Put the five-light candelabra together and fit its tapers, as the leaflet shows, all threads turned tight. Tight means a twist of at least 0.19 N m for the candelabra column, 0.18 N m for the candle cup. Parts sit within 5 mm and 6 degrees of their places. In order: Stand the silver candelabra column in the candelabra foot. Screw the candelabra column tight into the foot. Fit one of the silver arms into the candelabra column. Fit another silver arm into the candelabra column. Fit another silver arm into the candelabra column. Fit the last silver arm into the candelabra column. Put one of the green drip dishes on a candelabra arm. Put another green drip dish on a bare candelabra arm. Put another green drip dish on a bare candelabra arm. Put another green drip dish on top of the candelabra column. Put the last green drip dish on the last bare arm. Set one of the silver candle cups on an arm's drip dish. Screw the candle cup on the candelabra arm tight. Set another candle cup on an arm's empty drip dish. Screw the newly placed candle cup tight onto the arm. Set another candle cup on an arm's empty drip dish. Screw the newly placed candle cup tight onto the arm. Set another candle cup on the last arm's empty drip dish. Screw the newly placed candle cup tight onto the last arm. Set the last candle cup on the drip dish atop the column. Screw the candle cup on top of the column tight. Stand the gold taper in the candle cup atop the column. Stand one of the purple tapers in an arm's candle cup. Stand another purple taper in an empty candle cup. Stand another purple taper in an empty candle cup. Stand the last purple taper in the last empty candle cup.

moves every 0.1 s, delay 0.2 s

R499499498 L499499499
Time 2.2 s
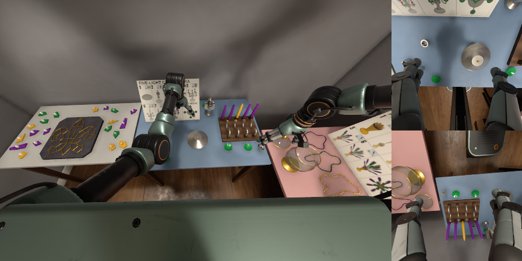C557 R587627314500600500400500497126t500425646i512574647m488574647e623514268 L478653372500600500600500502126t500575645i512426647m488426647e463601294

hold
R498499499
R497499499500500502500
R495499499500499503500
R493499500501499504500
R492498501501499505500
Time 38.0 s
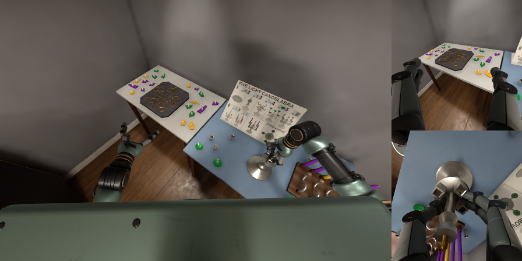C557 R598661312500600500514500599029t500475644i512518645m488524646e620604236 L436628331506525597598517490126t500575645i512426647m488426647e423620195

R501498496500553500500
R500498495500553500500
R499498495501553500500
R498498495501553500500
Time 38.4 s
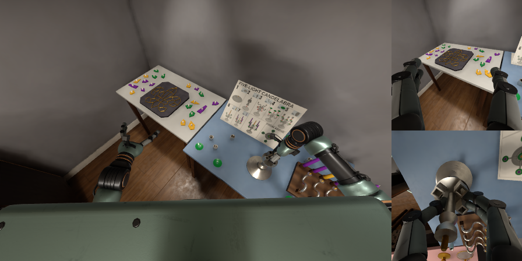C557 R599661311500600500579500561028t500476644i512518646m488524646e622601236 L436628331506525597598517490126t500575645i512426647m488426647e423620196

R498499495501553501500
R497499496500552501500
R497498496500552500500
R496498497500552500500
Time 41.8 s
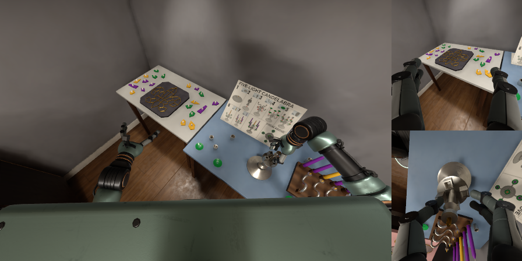C557 R597655313500600500506500600049t500466645i512533646m488533646e624599238 L437628331506525597598517490126t500575645i512426647m488426647e424620196

R496499497500447500500
R496499497500448499500
R496499496500447499500
R497499496500447500500
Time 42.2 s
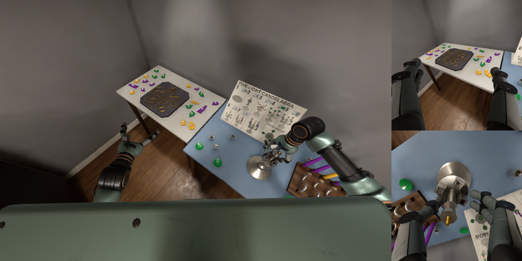C557 R596655312500600500442500581049t500466645i512533646m488533646e623600237 L437628331506525597598517490126t500575645i512426647m488426647e424620196

R499499495500446500500
R500499495500447500500
R499499495500448500500
R500499496500448500500
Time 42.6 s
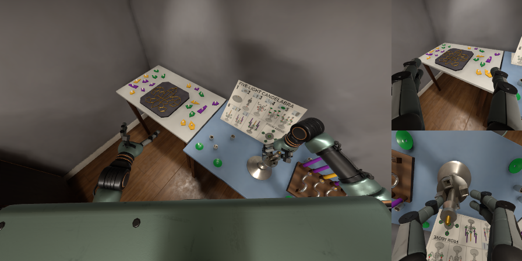C557 R595655311500600500402500518049t500466645i512533646m488533646e624600237 L437628331506525597598517490126t500575645i512426647m488426647e424620196

R501500496500451499500
R501504497500466499500
R500507498500483500500
R499510499
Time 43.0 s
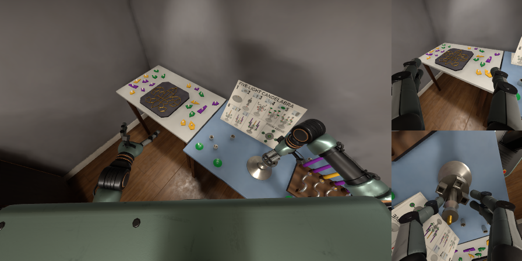C557 R596655309500600500415500447049t500466645i512533646m488533646e626597236 L437628331506525597598517490126t500575645i512426647m488426647e424620196

R499511499
R499509499
R499505499
R499502500
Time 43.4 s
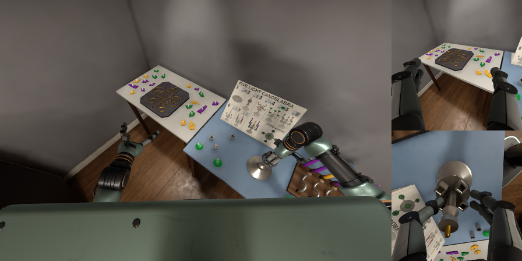C557 R596660309500600500425500434049t500466645i512533646m488533646e623601234 L437628331506525597598517490126t500575645i512426647m488426647e424620196

hold
hold
R500499499500502500500i500496500m500496500
R500499498500504500500i500495500
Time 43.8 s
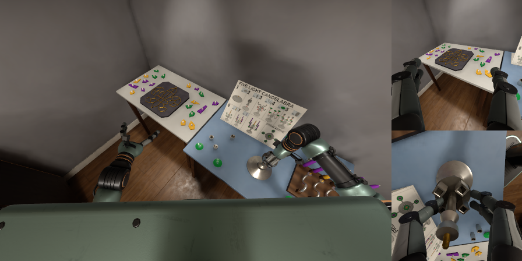C557 R596661309500600500424500435049t500466645i512533646m488533646e621602234 L437628331506525597598517490126t500575645i512426647m488426647e424620196

R500499498500508500500i500495500m500496500
R500499499500515500500i500495500m500496500
R499499501500530500500i500495500m500501500
R498499502500544500500i500495500m500501500
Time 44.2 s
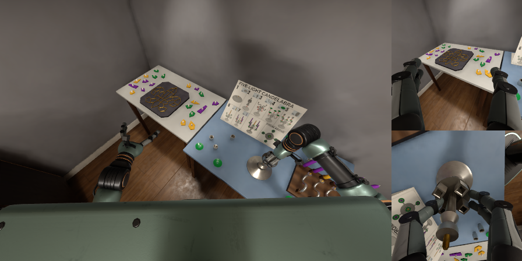C557 R596661309500600500419500442046t500466645i512528646m488530646e622602234 L437628331506525597598517490126t500575645i512426647m488426647e424620196

R499499503500551500500i500495500
R499500503500553500500i500495500
R500500502500553500500i500495500
R501499502500552500500i500495500
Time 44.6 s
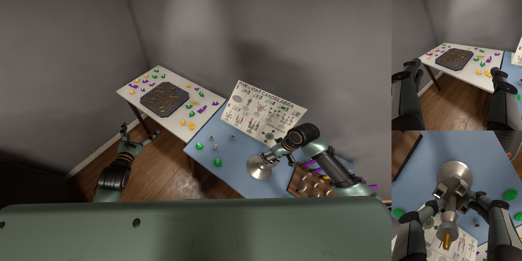C557 R595661310500600500400500491043t500466645i512523646m488530646e620604235 L437628331506525597598517490126t500575645i512426647m488426647e424620196

R502499502500552500500t500506499i500497499m500496499
R502499502500553500500t500515497i500490497m500489498
R502499501500554500500t500524493i500484494m500482496
R502499500500553500500t500524492i500482493m500482495
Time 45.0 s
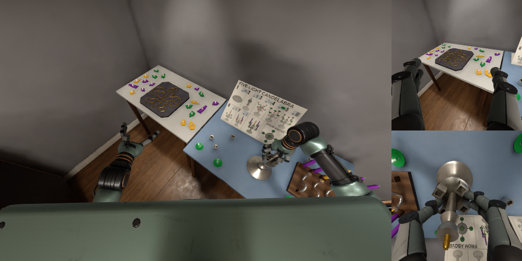C557 R596661311500600500421500562042t500466645i512520647m488530646e619605235 L437629331506525597598517490126t500575645i512426647m488426647e424620195

R503499498500552500500t500520492i500479492m500480494
R503499498501552500500t500520493
R502499497501552500500
R502499497500552500500
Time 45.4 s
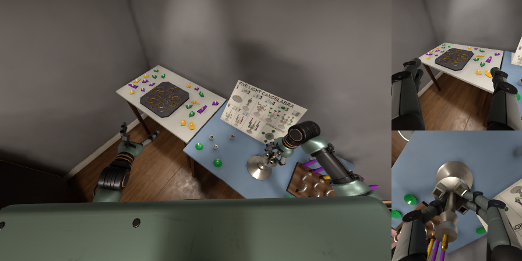C557 R597662312500600500487500599029t500476643i512518646m488526646e620604236 L437628331506525597598517490126t500575645i512426647m488426647e424620195

R502499496500553500500
R501499496500553500500
R500499495500553500500
R500499495501553500500
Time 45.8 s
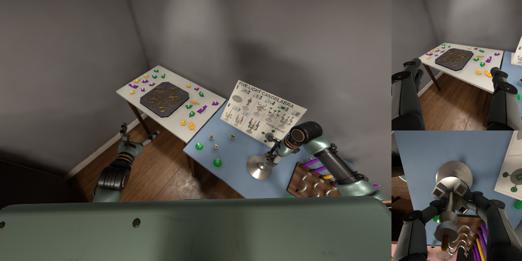C557 R599662312500600500566500575028t500476644i512518646m488525646e622601235 L436628331506525597598517490126t500575645i512426647m488426647e423620196

R499499495501552500500
R498499496500551500500
R498499496500553500500
R497499496501553500500
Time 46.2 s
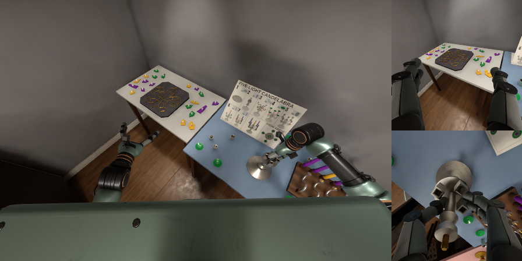C557 R600662310500600501598500518028t500476644i512518646m488525646e624598235 L437628331506525597598517490126t500575645i512426647m488426647e423620196

R497499496501553500500
R497499497500550500500
R497499499500531500500
R498499500500512500500
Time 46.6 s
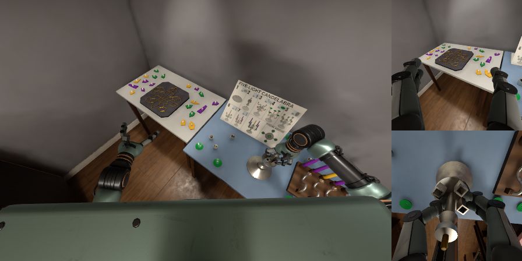C557 R599662309500600501583500444028t500476644i512518646m488525646e626596234 L437628331506525597598517490126t500575645i512426647m488426647e424620196

hold
hold
R499499501t500515495i500485494m500486496
R499499502t500505499i500495499m500495499
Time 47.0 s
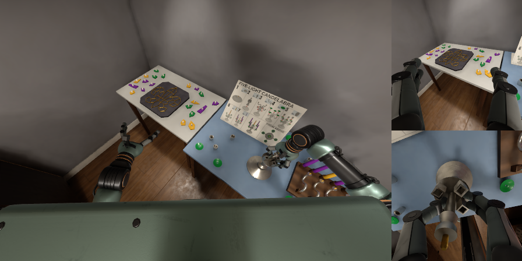C557 R599662308500600500564500423028t500476644i512518646m488525646e625597234 L437628331506525597598517490126t500575645i512426647m488426647e424620196

Rt500499500i500501500m500501500
Rt500498500i500502500m500502500
Rt500496500i500503500m500503500
R499498501t500495500i500503500m500503500
R500493501500498500500t500489501i500513500m500506500
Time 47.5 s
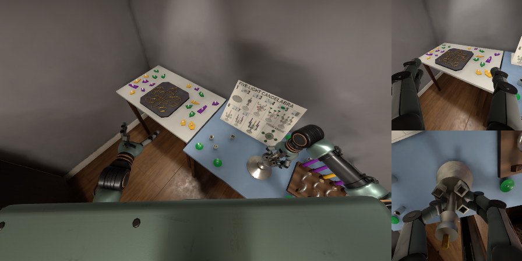C557 R599662308500600500564500423031t500476644i512520647m488528646e625597234 L437628331506525597598517490126t500575645i512426647m488426647e424620196

R500488502500496500500t500487501m500506500
R499484502501494500500t500487502i500508500m500503501
R499484502501491500500t500489502m500500501
R500490501500475500500t500499501m500498500
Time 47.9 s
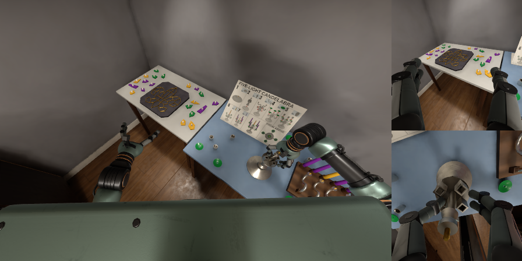C557 R599658309500600500567500426052t500464645i512532647m488534646e628593235 L437628331506525597598517490126t500575645i512426647m488426647e424620196

R501496501500458500500t500505500
R502499502500448500500
R501499503500447499500
R500499503500447499500
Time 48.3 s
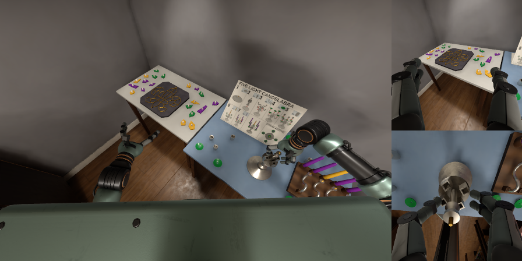C557 R600656309500600501595500469051t500465646i512532647m488532646e630590236 L437628331506525597598517490126t500575645i512426647m488426647e424620196

R499499503500447500500
R498499503500446500500
R497499503500447500500
R497499503500447500500
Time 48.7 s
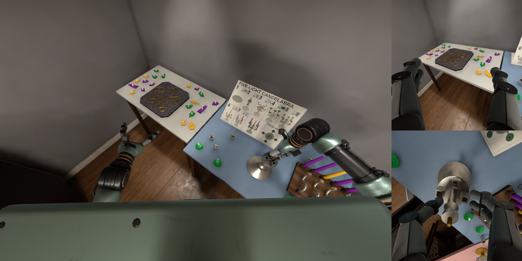C557 R600656311500600500593500536049t500466646i512532647m488532646e628592236 L437628331506525597598517490126t500575645i512426647m488426647e424620196

R497499502500446499500
R496499501500448499500
R495499500500447500500
R495499499500446500500
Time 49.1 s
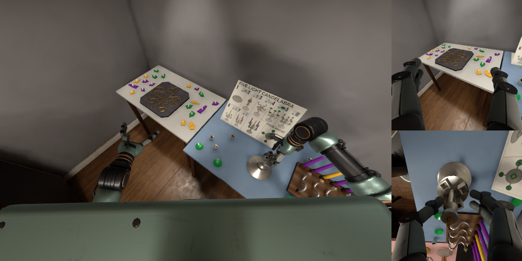C557 R599656312500600500543500590049t500466646i512532647m488532646e626597237 L437628331506525597598517490126t500575645i512426647m488426647e424620196

R496499499500448500500
R496499498500447500500
R496499497500447500500
R496499497500446499500
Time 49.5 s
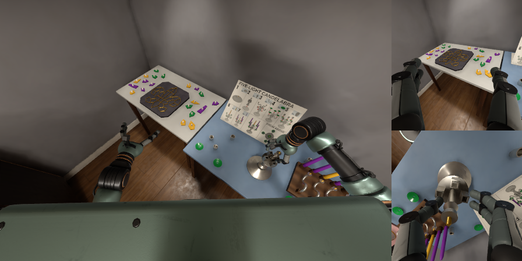C557 R597656312500600500459500591049t500466646i512532647m488532646e624600237 L437628331506525597598517490126t500575645i512426647m488426647e424620196

R496499496500447499500
R497499496500447500500
R499499496500448500500
R499499496500447500500
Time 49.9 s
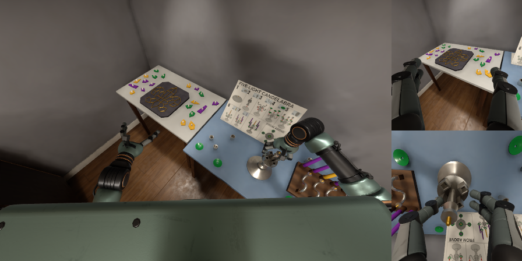C557 R595656311500600500410500545049t500466646i512532647m488532646e623600237 L437628331506525597598517490126t500575645i512426647m488426647e424620196

R499499495500447500500
R500499495500446500500
R501500496500450499500
R501504497500467499500
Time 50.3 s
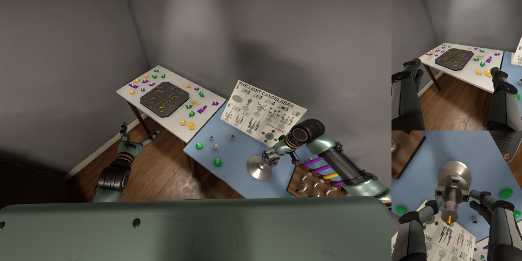C557 R595656309500600500405500470049t500466646i512532647m488532646e625598236 L437628331506525597598517490126t500575645i512426647m488426647e424620196

R500508498500484500500
R499510499500495500500
R499511499
R500509499
